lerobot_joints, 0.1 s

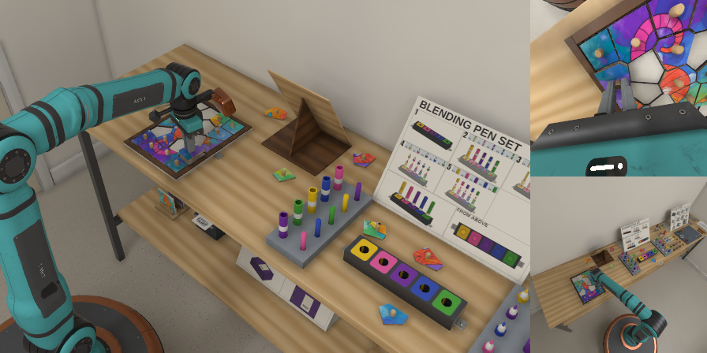R joints -42 -1 111 0 70 24, 486 384 44, 0 0 -100, -32 95 0, 11. Base. Camera 370 -842 1092, 19 69 -69, 96 -27 -1
{"j1.pos": -42.2, "j2.pos": -0.5, "j3.pos": 110.5, "j4.pos": -0.1, "j5.pos": 69.9, "j6.pos": 23.7, "grip.pos": 10, "forward.pos": 0.0, "left.pos": 0.0, "turn_left.pos": 0.0}

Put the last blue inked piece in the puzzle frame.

{"j1.pos": -42.1, "j2.pos": -0.3, "j3.pos": 111.2, "j4.pos": -0.1, "j5.pos": 69.0, "j6.pos": 23.7, "grip.pos": 0, "forward.pos": 0.0, "left.pos": -0.2, "turn_left.pos": 0.0}
